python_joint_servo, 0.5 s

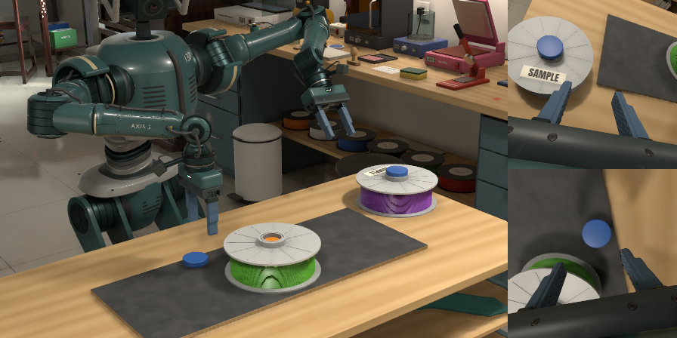R joints 103 49 -105 93 98 -84 148, 500 -268 967, 1 0 -100, -96 28 -1, 76. L joints 126 66 -124 128 -113 51 60, 482 225 1035, 64 -20 -74, -22 -97 8, 56. Torso joints 382. Base. Camera 1687 -1369 1679, -64 68 -35, 73 68 -3
right.servo_j([1.795, 0.861, -1.830, 1.619, 1.703, -1.472, 2.585])
right.gripper.move(0.076)
left.servo_j([2.190, 1.156, -2.158, 2.236, -1.971, 0.892, 1.049])
left.gripper.move(0.056)
torso.move(0.382)
base.move(0.000, 0.000, 0.000)

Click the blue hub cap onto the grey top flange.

right.servo_j([1.698, 0.912, -1.906, 1.685, 1.623, -1.330, 2.562])
left.servo_j([2.191, 1.156, -2.158, 2.237, -1.972, 0.894, 1.051])
